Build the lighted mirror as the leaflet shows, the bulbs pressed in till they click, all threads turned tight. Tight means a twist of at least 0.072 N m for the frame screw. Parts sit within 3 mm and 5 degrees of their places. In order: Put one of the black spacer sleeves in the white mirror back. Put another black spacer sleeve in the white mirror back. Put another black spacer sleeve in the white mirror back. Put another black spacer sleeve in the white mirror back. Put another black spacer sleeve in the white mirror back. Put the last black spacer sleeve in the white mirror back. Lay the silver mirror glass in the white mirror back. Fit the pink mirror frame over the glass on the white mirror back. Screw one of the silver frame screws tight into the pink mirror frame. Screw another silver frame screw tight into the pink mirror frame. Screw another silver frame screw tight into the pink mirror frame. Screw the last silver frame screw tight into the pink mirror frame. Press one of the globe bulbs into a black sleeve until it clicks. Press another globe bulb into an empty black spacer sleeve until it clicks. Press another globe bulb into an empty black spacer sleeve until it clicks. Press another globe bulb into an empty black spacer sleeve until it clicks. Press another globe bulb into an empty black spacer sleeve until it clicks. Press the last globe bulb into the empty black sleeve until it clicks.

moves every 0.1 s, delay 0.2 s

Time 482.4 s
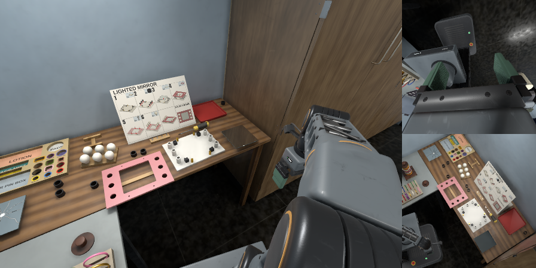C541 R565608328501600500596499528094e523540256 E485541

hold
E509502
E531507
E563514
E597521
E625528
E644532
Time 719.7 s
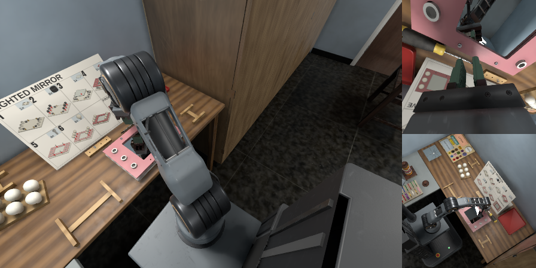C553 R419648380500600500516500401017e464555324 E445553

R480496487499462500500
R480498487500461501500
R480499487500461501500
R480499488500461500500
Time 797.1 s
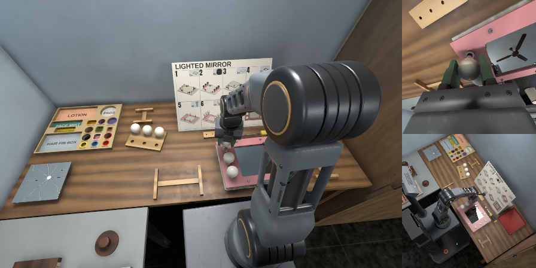C553 R522647352500600500599500489039e532539291 E493553

R500502500
R500505499
R500506498
R500505499
R500503500
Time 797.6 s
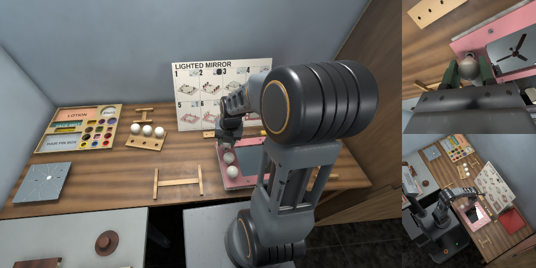C553 R522648352500600500599500489039e532539292 E493553

R500503500
R500503500
R500504500
R500504500
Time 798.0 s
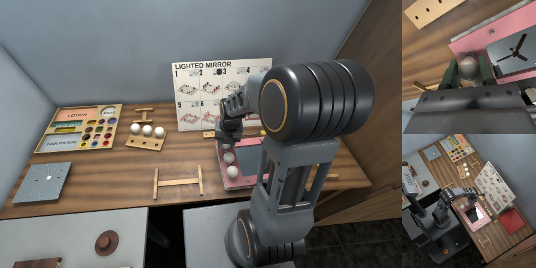C553 R522649351500600500599500489039e532539293 E493553

R500500500
hold
hold
hold
hold
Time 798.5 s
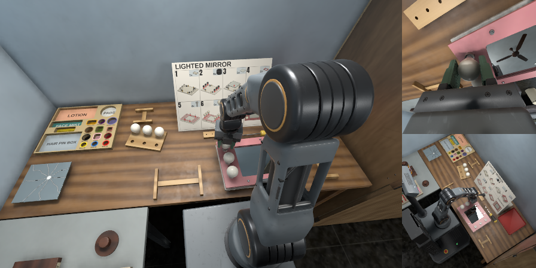C553 R522650351500600500599500489039e532539293 E493553

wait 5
R501501499
hold
hold
R500500500
hold
R499502500
R499503500
R500504500
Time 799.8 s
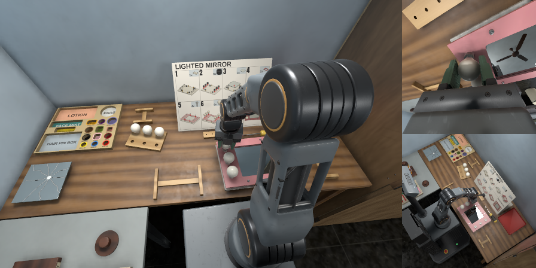C553 R523650351500600500599500489039e532539293 E493553

R500504500
hold
hold
hold
